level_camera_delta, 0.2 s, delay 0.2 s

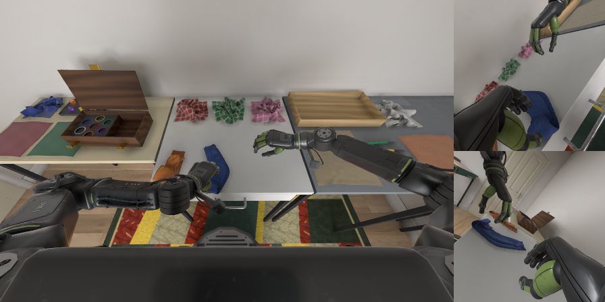R 138 511 351, -48 87 12, -85 -49 21, 24, tips 15 27 124, 21 66 125, 4 67 125, -13 67 122, -27 68 110. L -58 522 228, 5 99 13, -37 14 -92, 49, tips 15 -15 124, 21 -79 125, 4 -79 125, -13 -80 122, -28 -81 110. Base. Head 0 55. Camera 1362, 0 82 57, 100 0 0

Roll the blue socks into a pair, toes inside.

R500500500500500500499t500500500i500500500m500500500r500500500l500500500 L495502481494493502501t500500500i500500500m500500500r500500500l500500500 B500500500 E499500
